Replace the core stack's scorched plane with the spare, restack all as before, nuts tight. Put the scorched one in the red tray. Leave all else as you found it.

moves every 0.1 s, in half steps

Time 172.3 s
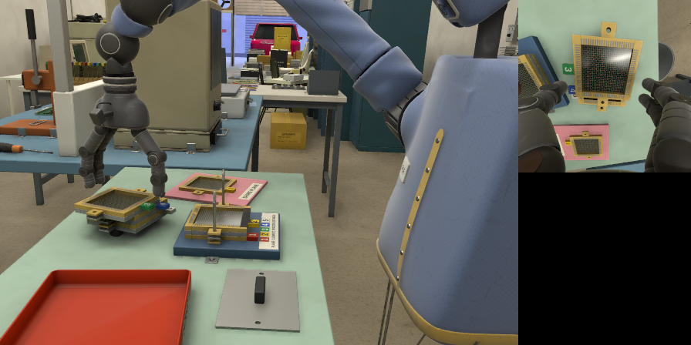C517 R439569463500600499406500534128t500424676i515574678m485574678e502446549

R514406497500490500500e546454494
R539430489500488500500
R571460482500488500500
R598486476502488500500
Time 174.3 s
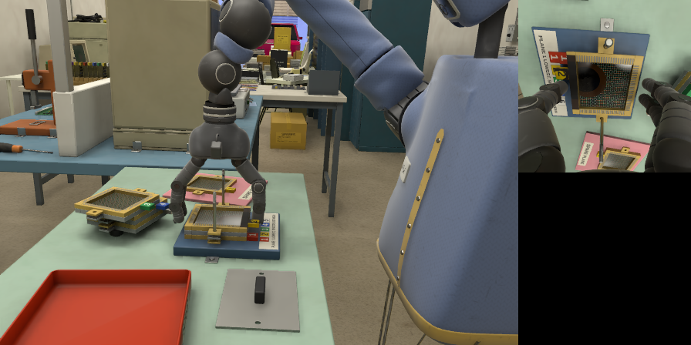C517 R486582452500600499400500504128t500424677i515574678m485575678e504444550

hold
hold
R504498498t500509500i500492500m500491500
R506498497502500500500t500512500i500488500m500488500
R506498497i500488500m500488500
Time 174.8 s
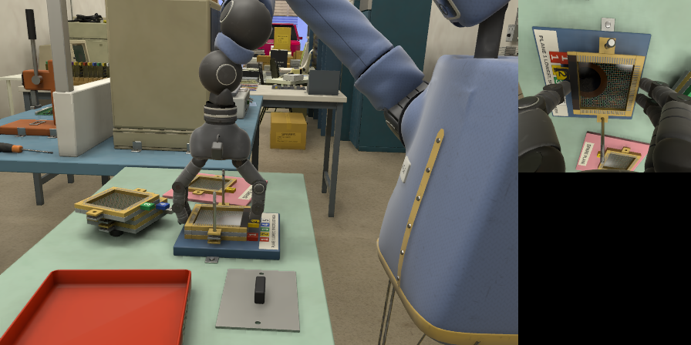C517 R486582452500600500400500504111t500433676i515566678m485566678e504444549

Rt500506500i500495500m500495500
Rt500500501i500496501m500495501
Rt500513502i500486501m500486501
Rt500527500i500476500m500476500
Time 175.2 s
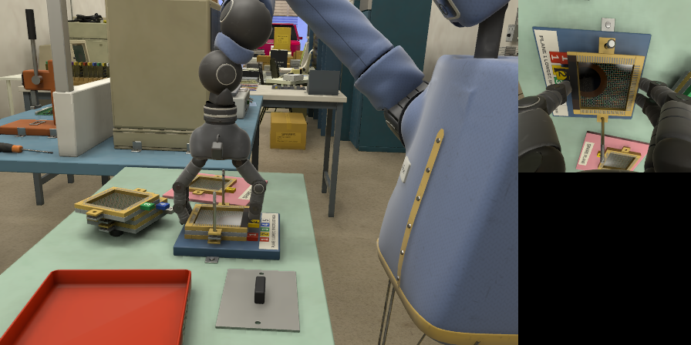C517 R486582452500600500400500504108t500433677i515564678m485564678e504444549

Rt500531499i500474499m500474499
R504496498t500534497i500471498m500470498
R504484498
R504466498i500471498
R504450498
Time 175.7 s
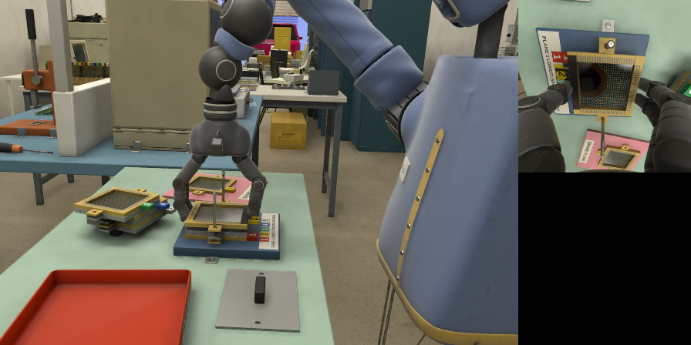C517 R486579452500600500400500504106t500435677i515563678m485563678e506443550

R504440498
R504438498t500531498i500472499m500472499e535476515
R504436498e537474513
R504436498t500530498i500473499m500473499e533476511
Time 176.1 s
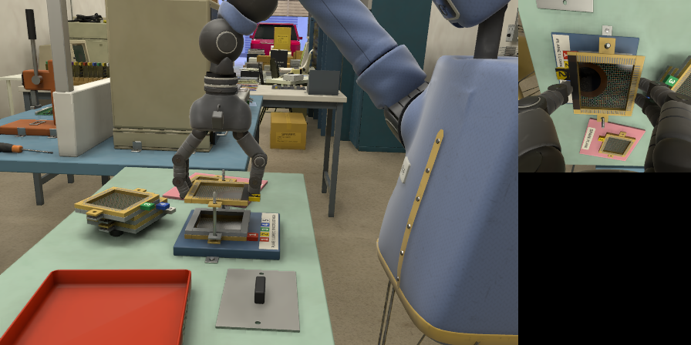C517 R486567452500600500400500504106t500435677i515563678m485564678e513438553

R503436494500506500500t500529498e529478510
R499440486500532498500e520484500
R492446473500564500500i500474499e507492485
R479468446500584500500i500475499m500475499e478504458
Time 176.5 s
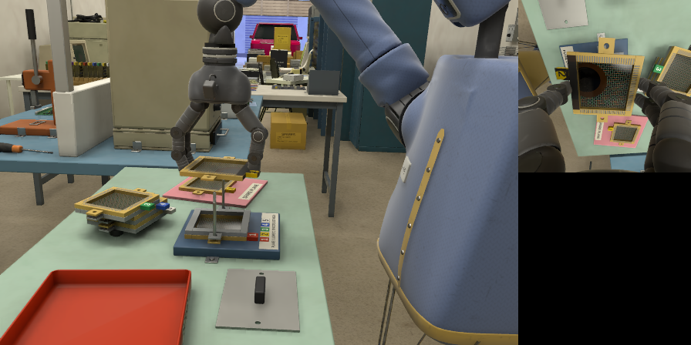C517 R486555450500600500404500527107t500434677i515563678m485563678e518434552

R467490420500592500500t500529499e454514432
R462502405500596500500e443522419
R461506401500598500500e443526415
R461506401500600500500t500528499i500476499m500476499e445532414
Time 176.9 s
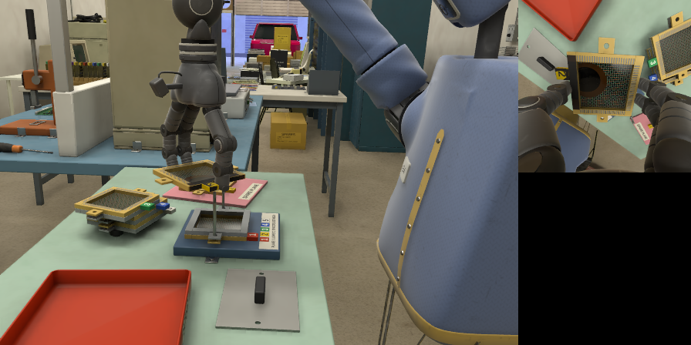C517 R478555432501600500442500582107t500434677i515563678m485563678e507437536

R459506401500602502500e444536412
R459508399498604502500e446540410
R459512395498606502500e448544408
R459524397500608502500t500527499i500477499m500477499e448554406
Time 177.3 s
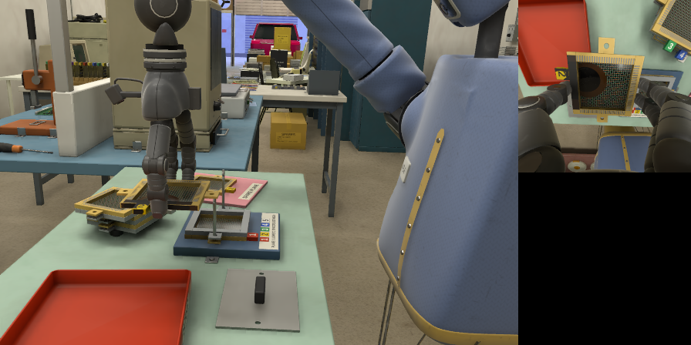C517 R469557411501600500514500599107t500434677i515563678m485563678e497445516

R461536401500608502500e448564406
R464548407500608502500e448572412
R464556409498610504500t500526499i500478499e449578414
R467558417498602504500e469558416
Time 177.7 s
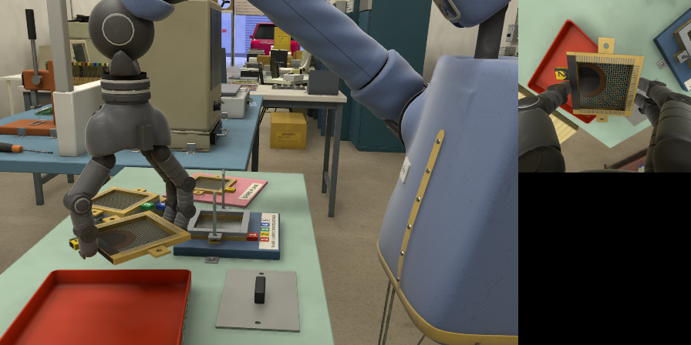C517 R461567391501600500580499560107t500433677i515562678m485563678e486459496

R470554426498590502500e483542423
R479540442500570502500t500525500i500480500m500479500e493530438
R487526461500548502500m500480500e502514456
R492514481498526502500t500524500i500481500m500481500e508498477
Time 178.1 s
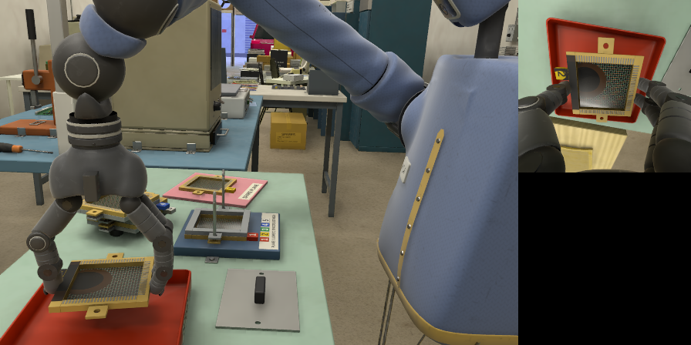C517 R456576378501600501599499511107t500433677i515562678m485562678e485465482

R497502494498510502500
Rt500523500
hold
hold
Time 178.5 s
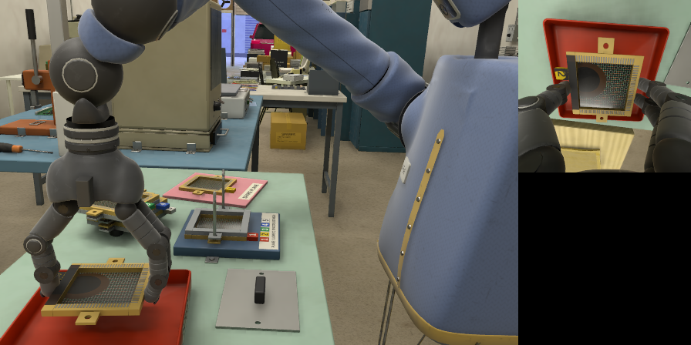C517 R455577378500600500600500506107t500433677i515562678m485562678e486464481

R500512500498502500500
R500528502
R500542502500502500500
R500542500
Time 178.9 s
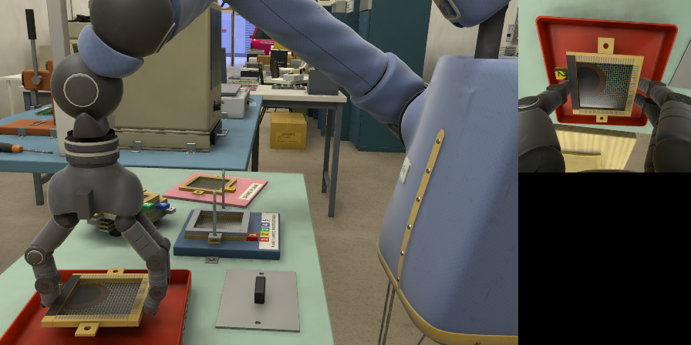C517 R455582378500600500600500505107t500433677i515562678m485562678e483467482

R504536500
R502524500
R502510500
R502502500
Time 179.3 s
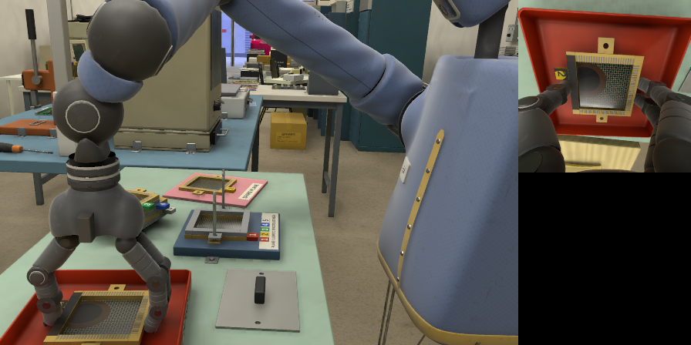C517 R455588378501600500600499505107t500433677i515562678m485562678e481471482

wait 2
Rt500512501i500491501m500491501
Rt500499500i500499500m500499500
Rt500499500i500501500m500501500
Rt500498500i500503500m500503500
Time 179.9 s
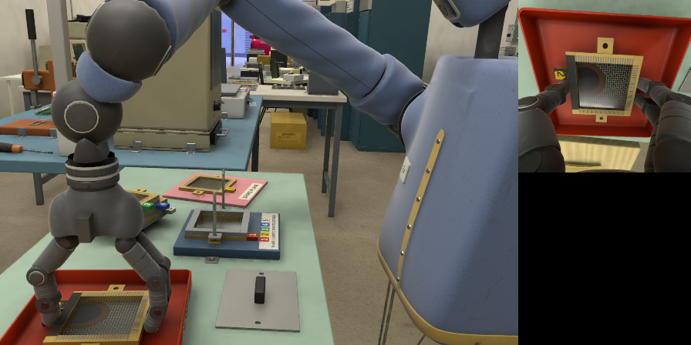C517 R455588378501600500600499505110t500430676i515563678m485563678e481471482

Rt500498500i500504500m500504500
Rt500494500i500508500m500508500
Rt500496500i500509500m500509500
Rt500499500i500508500m500507500
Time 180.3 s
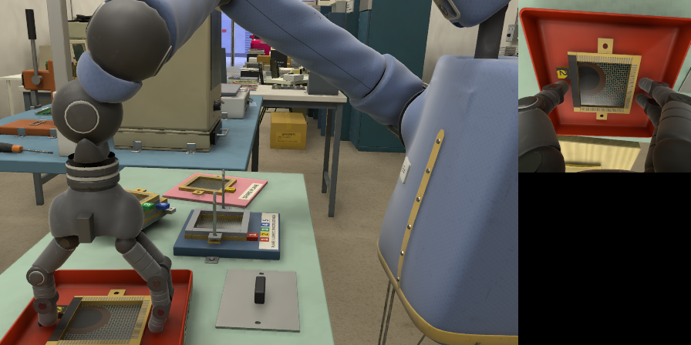C517 R455588378501600500600499505122t500425677i515570678m485571678e481471482

Ri500506500m500504500
Rt500501500
Ri500501500
Ri500498500
Ri500497500m500500499
Ri500497500m500499500
Ri500497500m500498500
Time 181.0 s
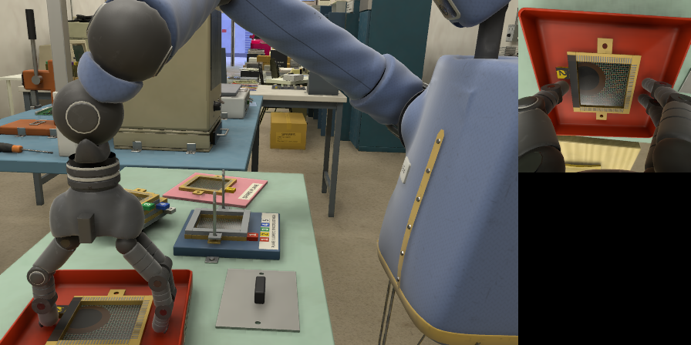C517 R455588378501600500600499505124t500427677i515573678m485573678e481471482

R502492500i500497500
R502478500i500497500
R502460500t500498500i500502500m500502500
R502444500500502502500i500503500
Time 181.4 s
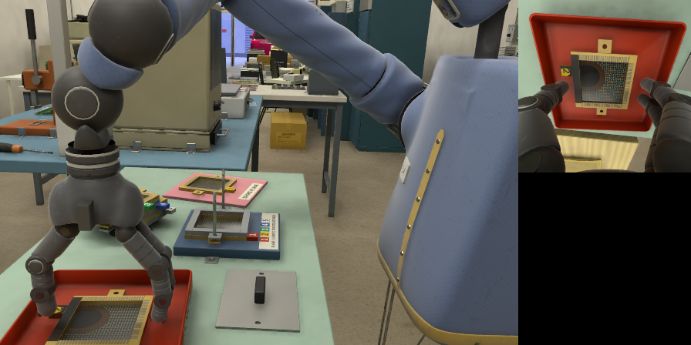C517 R455583378500600500600500505125t500426677i515572678m485573678e483469482

R505432514500504502500i500503500e519462516
R509424535500504500500e521454538
R512420565500506500500
R514422589500508500500
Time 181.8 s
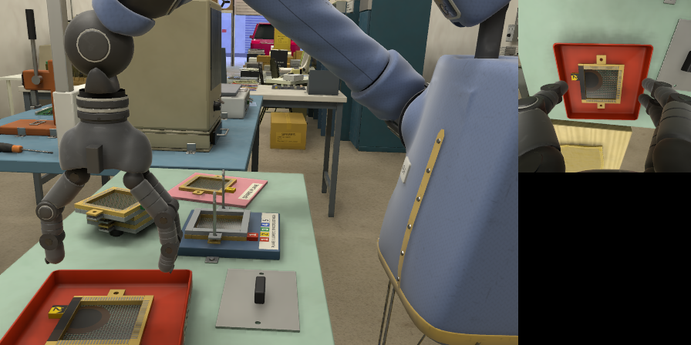C517 R456570385499600499600501502127t500425677i515574678m485574678e487459490

R515430605500508498500e533442600
R517442611500506498500e543436601
R520454617502506498500e535452605
R520472621502506500500e520478613
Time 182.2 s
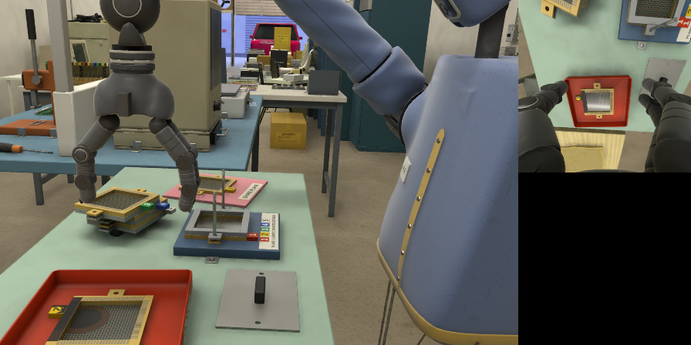C517 R460556411499600499600501496127t500425677i515574678m485574678e494447513

R517488625502508498500e514494617
R517498625502508498500e516500617
R519500625502508498500e522502617
R521500625502506500500e528504616
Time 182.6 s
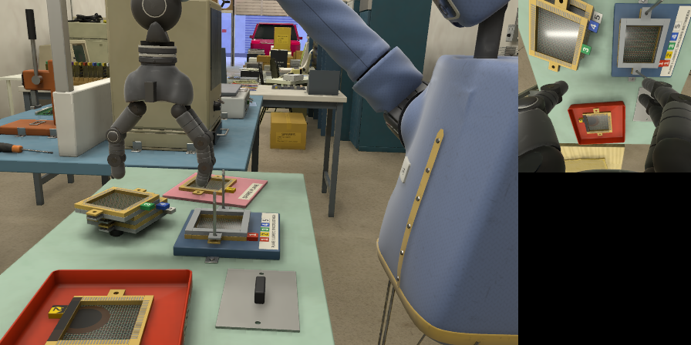C517 R463556438500600499600500491127t500425677i515574678m485574678e499446539

R521498627502506500500e532506616
R521498627502506498500e536510613
R521500627502508498500e542514613
R519500625502508500500e548516610
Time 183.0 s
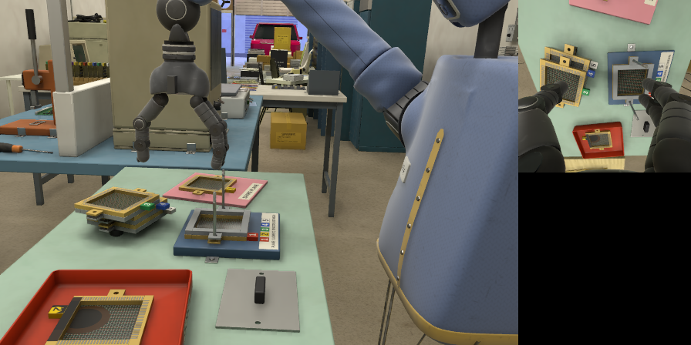C517 R467556465500600499599500486127t500425677i515574678m485574678e507448564

R519498625502508500500e551518608
R521498627502506498500e557520606
R521502625502506498500e559526601
R518510623502508500500e556532598
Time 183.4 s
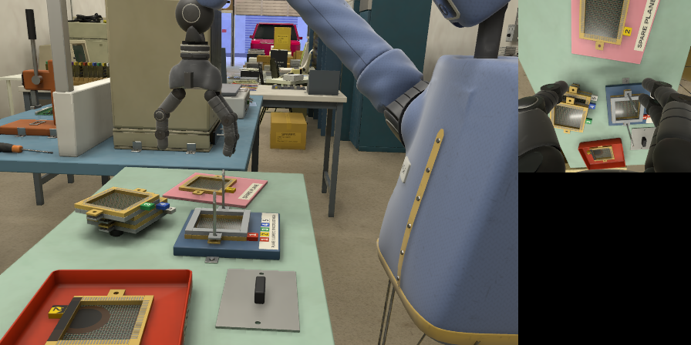C517 R471557491500600498598500481127t500425677i515574678m485574678e519452587

R516522619504508500500e563520583
R518540613504506500500e565518575
R517554605502506500500e552536574
R517564603502508500500e541554577
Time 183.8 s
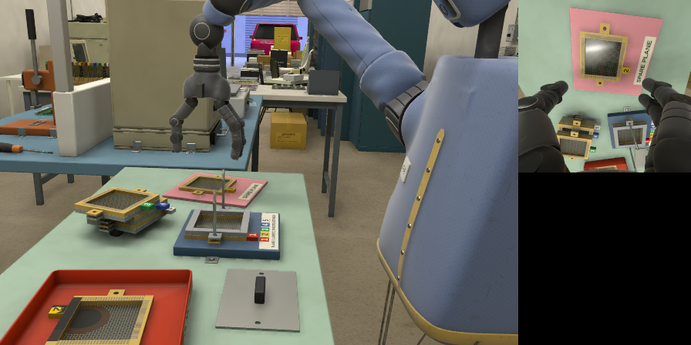C517 R474566515500600498597500476127t500425677i515574678m485574678e532458604

R514564593502508500500e532558572
R513556577e527554558
R511540555502504500500
R507524534
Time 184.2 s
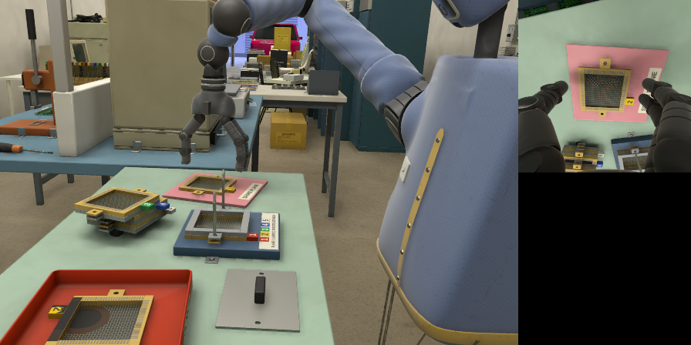C517 R476577530500600498596499472127t500425677i515574678m485574678e538469617

R504510518
R503504508
hold
hold
hold
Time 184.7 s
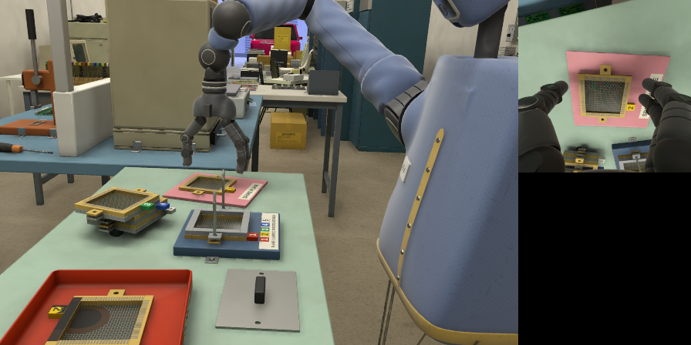C517 R476578532500600499596500472127t500425677i515574678m485574678e539471619

hold
R499508494502500500500t500505500i500496500m500496500
R499522492t500506501i500497501m500497501
R501532492t500516502i500489502m500489502
R502534496t500501500i500497500m500497500e488516503
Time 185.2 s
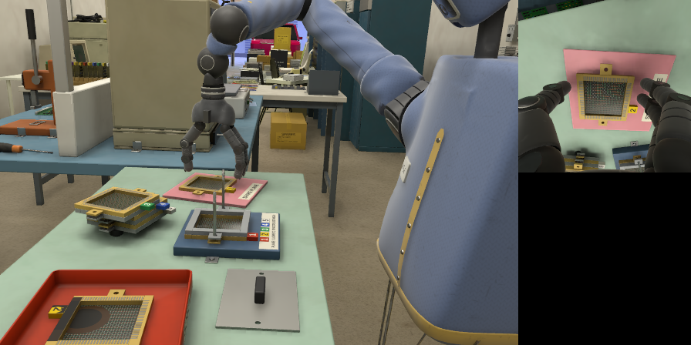C517 R476583531501600500596500472115t500432678i515569679m485570679e536472618

R502528500t500510501i500489501m500489501
R504518498t500494499i500503499m500502499
R502508498t500499500i500499500m500499500
Rt500495499i500504499m500504499
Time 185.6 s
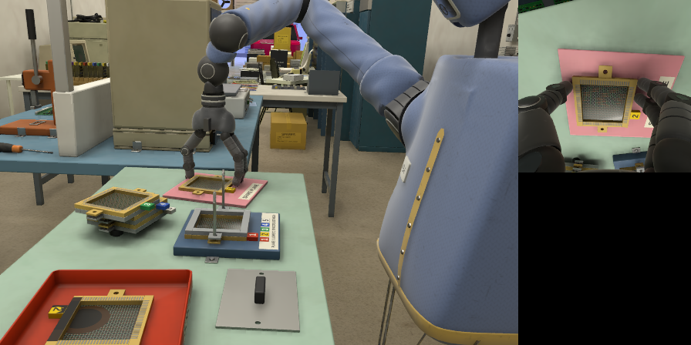C517 R476587531501600500596499472111t500432678i515566679m485566679e535473618

R502504498502500502500t500497499i500504499m500504499
Rt500496499i500504499m500504499
Rt500498499i500504499
Rt500499500i500503500m500502500
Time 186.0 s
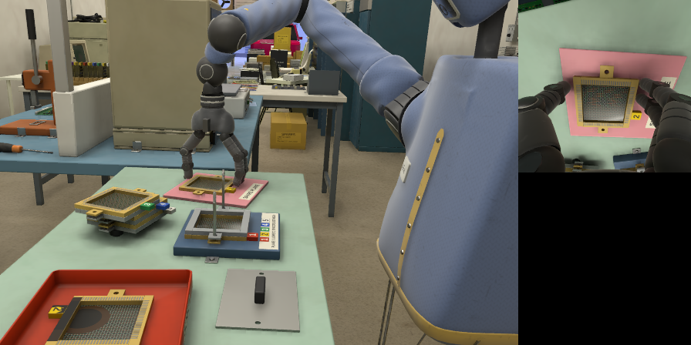C517 R476587531501600500596499472118t500429676i515570677m485569677e535473618

Rt500504500i500497500m500498500
R496498500t500506501i500495501m500496501
R488494503
R474494506
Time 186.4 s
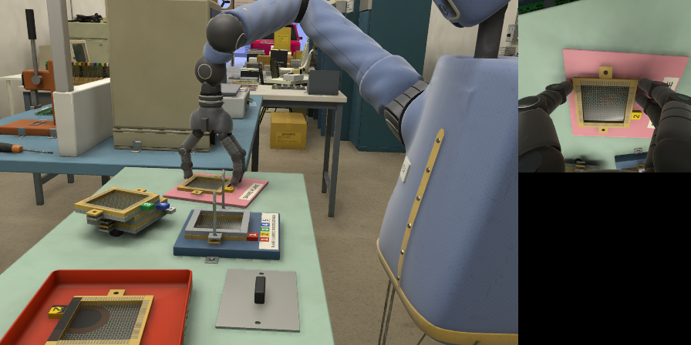C517 R474587531501600500596499472110t500434677i515567678m485567678e534473618

R463494509t500501500
R453496512e490502497
R449496512500496502500e487500493
R451496512500484502500t500502500i500499500m500498500e485500489
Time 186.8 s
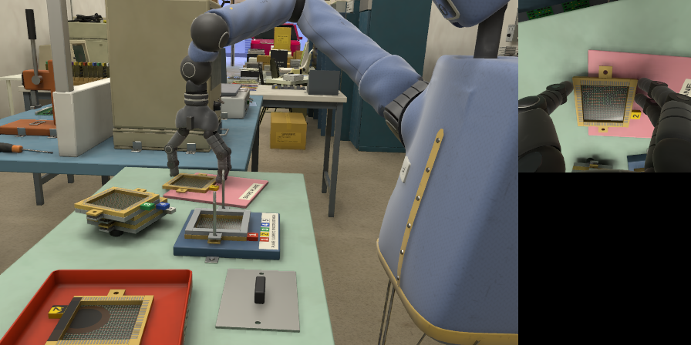C517 R464586534500600500597500475110t500434677i515566678m485566678e532473616

R453498510500468500500e483500489
R456498506500448500500i500498500m500497500e483498487
R462496501500430502500t500502500e483494483
R469496495500414502500e484490481
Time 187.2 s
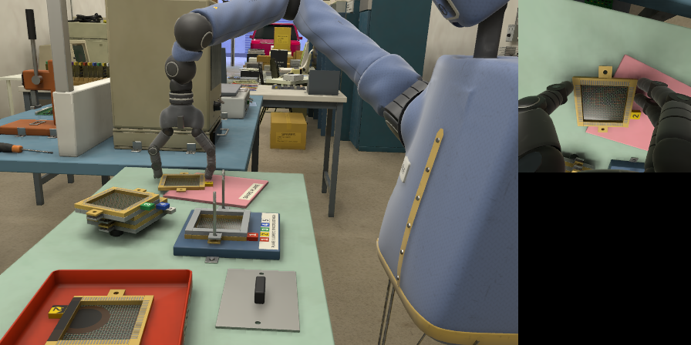C517 R455586536501600500599499516109t500434677i515565678m485566678e528471612

R473496490500406502500e484488479
R475496484500402502500e482488475
R476496480500402500500t500501500i500499500m500498500e480486474
R480498478500408500500m500499500e482486473
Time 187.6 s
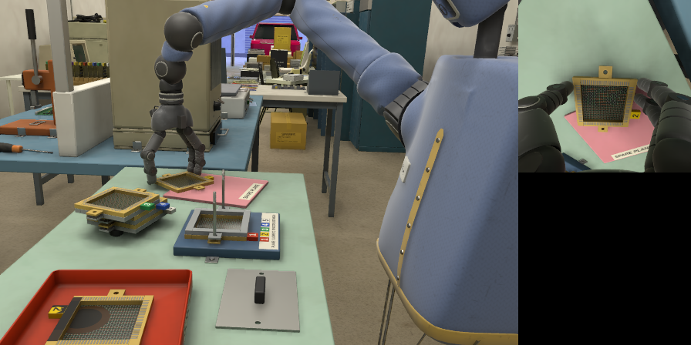C517 R449586532501600500565499576109t500434677i515565678m485565678e524468606

R486498477500418502500e481500484
R492498481500438502500e482522502
R497498486500460502500e485524507
R499498494500478500500e490516505
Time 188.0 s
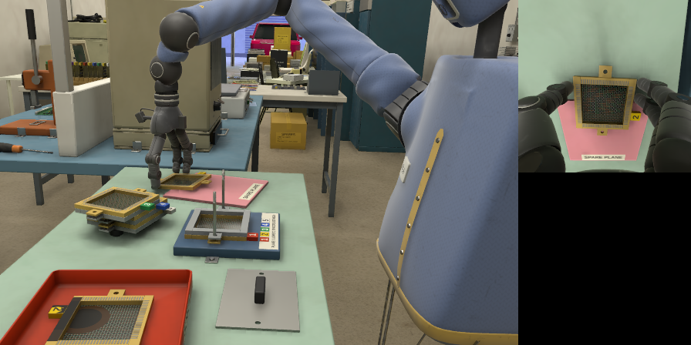C517 R447587529500600500530500595108t500435677i515565678m485565678e521469605

R501496494500490500500t500499500
Ri500501500m500501500
hold
R502496500500500500500
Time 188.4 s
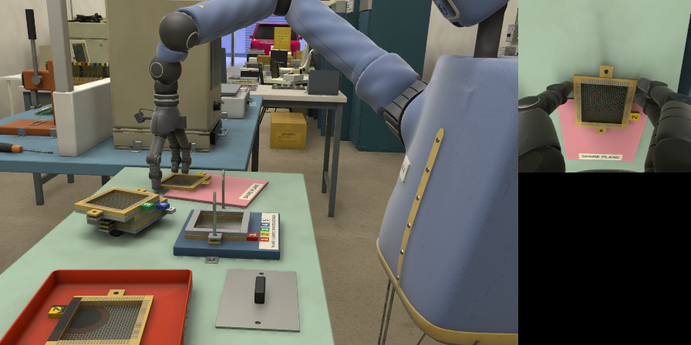C517 R447586529500600500527500596109t500434677i515565678m485566678e520469604

hold
hold
Rt500497500i500502500m500502500
Rt500495500i500505500m500505500
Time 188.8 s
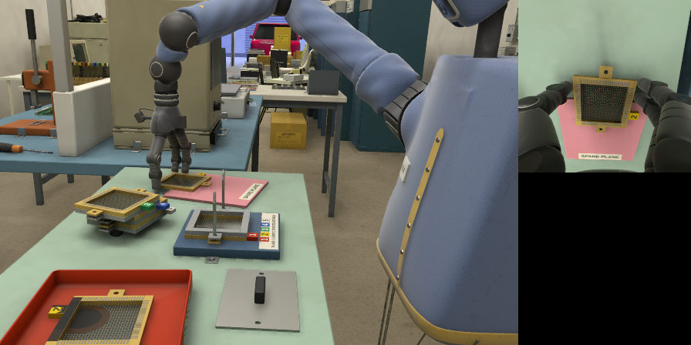C517 R447586529500600500527500596112t500432677i515566678m485567678e521469605

hold
hold
Rm500501500
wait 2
R502500498500502500500
R502504498500504500500
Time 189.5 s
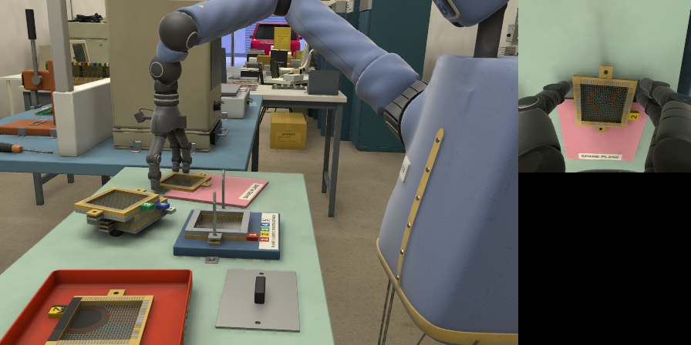C517 R447586529500600500528500596119t500429677i515570678m485570678e520469605

R502506498
R502506500
R502504500
hold
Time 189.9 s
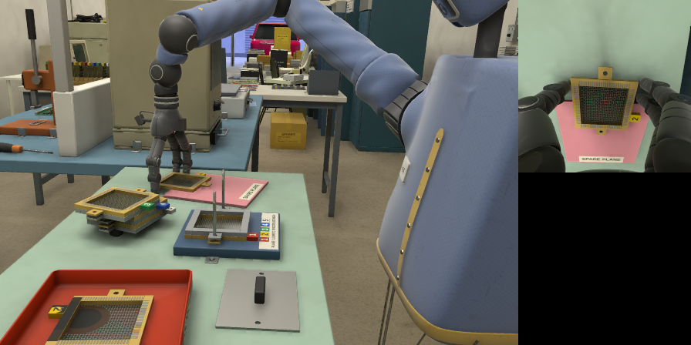C517 R447588529500600500529500596119t500429677i515570678m485570678e520470605

hold
Rt500505500i500494500m500493500
R502498498i500490500m500490500
Ri500496500m500495500
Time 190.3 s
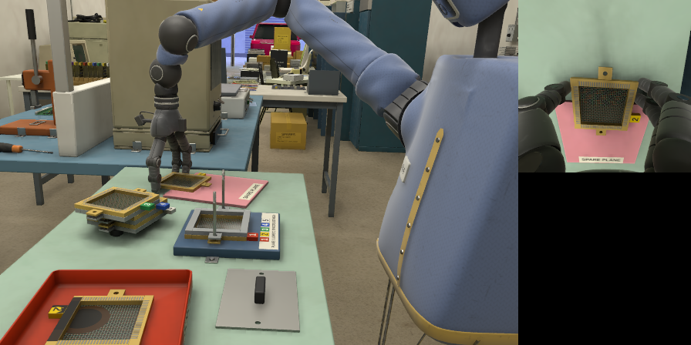C517 R447588529500600500529500596110t500432677i515564678m485564678e520470605

Rt500501500i500499500m500498500
Rt500514501i500490501m500489501
Rt500528499i500479500m500479500
Rt500534498i500474499m500474499
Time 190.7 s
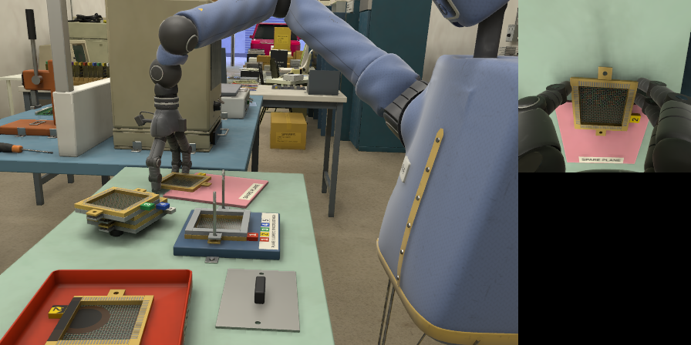C517 R447588529500600500529500596107t500434677i515563678m485563678e520470605

hold
Rt500536497i500472498m500471498
hold
Rt500535498i500473499m500472499
Rt500533498i500474499m500474499
Rt500532498i500476499m500475499
R502494498t500530498i500478499m500477499
R502488498t500529499
